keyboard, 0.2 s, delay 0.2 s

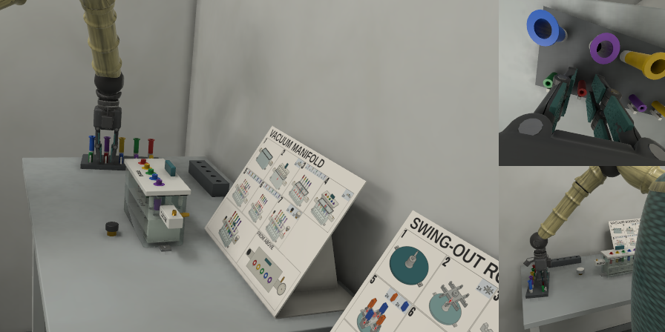R -389 534 1803, 0 100 0, 98 0 19, 27. Camera 576, 3 28 96, 99 -10 0

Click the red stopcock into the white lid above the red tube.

> w1 x27
